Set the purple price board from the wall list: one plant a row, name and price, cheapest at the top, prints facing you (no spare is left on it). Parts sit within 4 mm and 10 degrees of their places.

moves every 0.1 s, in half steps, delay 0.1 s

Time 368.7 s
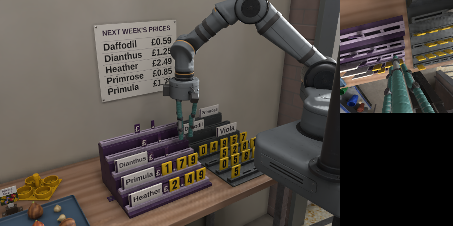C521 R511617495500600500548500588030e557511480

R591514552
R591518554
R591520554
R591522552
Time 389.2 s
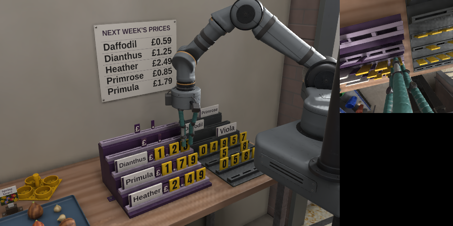C521 R511625496500600500548500588021e555515482

R500496500500500500508
R500474500
R502448502
R508430520
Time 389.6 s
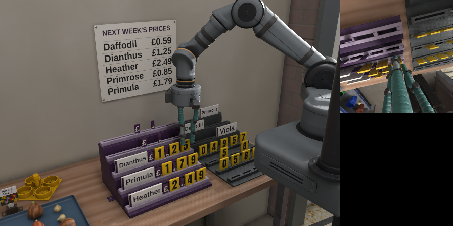C521 R511619496500600500548500588030e557512481

R516426542502500500500
R525450573e535488526
R535480595
R539498604
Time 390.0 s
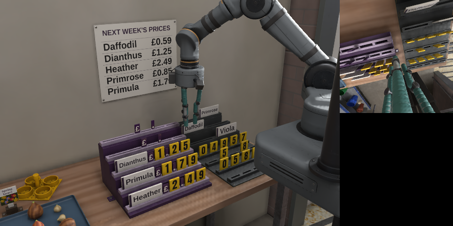C521 R515608508500600501548499588030e562508484

R537506604
R535510604
R537510604502500500500
R537510604
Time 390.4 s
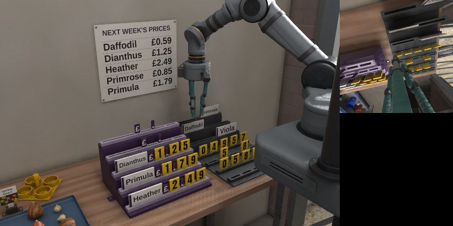C521 R524610534500600500548500588030e566513500

R537512604
R537512604
R538512602
R537512604504500501500
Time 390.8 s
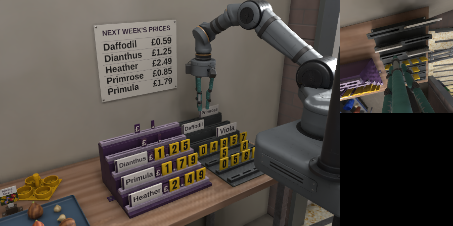C521 R533612557500600500548500588030e568520513

R537510604
R537510606
R534514601
R526522579
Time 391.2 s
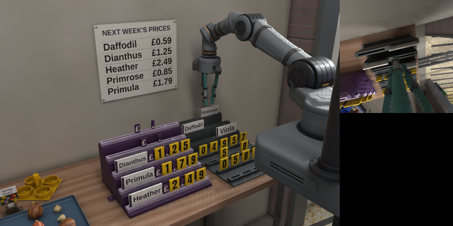C521 R540614577499600500548500588030e568529523

R517526553
R509516526
R502504509
hold
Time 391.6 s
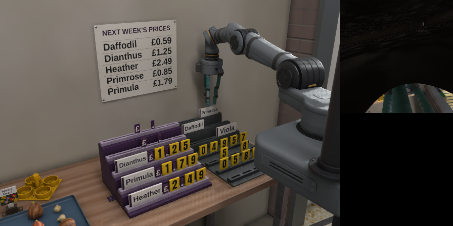C521 R543619586499600501548500588030e566543531

R500500502502500500500
R500500502
hold
R500502500
R500522500
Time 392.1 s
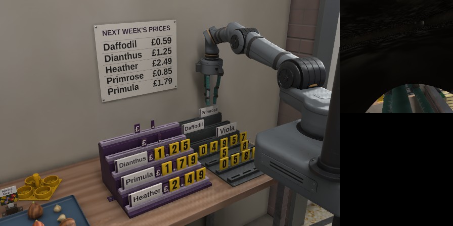C521 R543618586499600502548499588030e566542531

R500540500500502500492
R500540500
R498526500
R498512500
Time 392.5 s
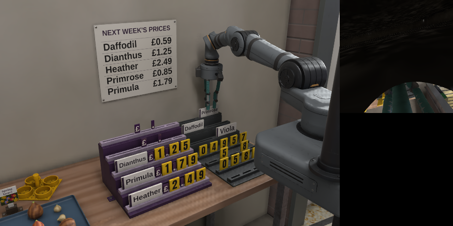C521 R543626586499600501548499587022e566545531

hold
hold
R500500502500500500478
hold
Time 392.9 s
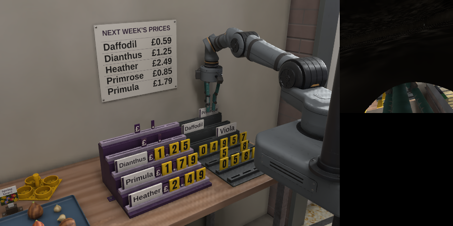C521 R543627586499600502548499587022e566545531

R500500500
hold
hold
hold
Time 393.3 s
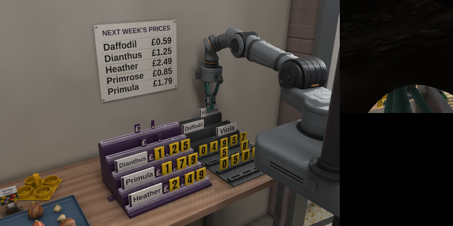C521 R543627586499600502548499587012e566545531

R500494500
R500474500
R497450495
R481438473e498452481
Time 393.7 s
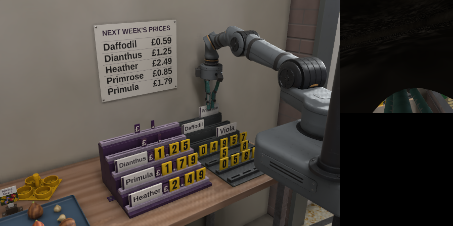C521 R543623587499600502549499587011e566544531

R462438449e495438466
R449450430
R441464420
R437474419
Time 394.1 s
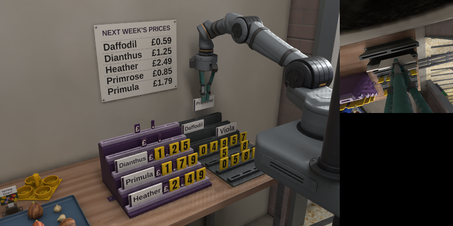C521 R534611575499600503548498587011e565531524

R435474419
R435472419
R435470419
R437472419
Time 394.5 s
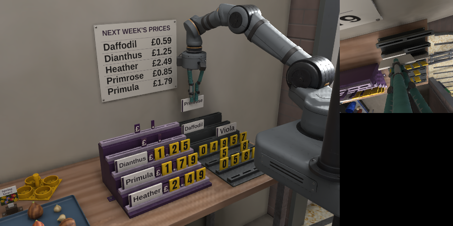C521 R520605557499600503549498587011e560521513

R437472419496498499500e470486459
R437472419
R437472421
R437472419
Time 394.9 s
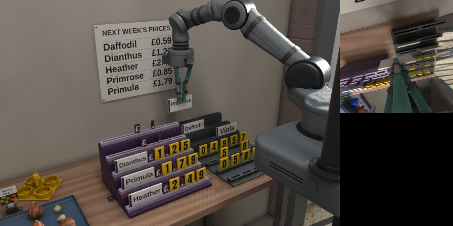C521 R506598539500600501548499588011e553517503

R437472419
R437472419
R437474421
R435480419
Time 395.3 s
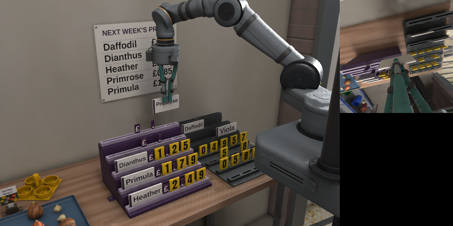C521 R490591519500600501548499588011e543513491

R435488419
R436494417498500500500
R436500417
R435510419e449524461
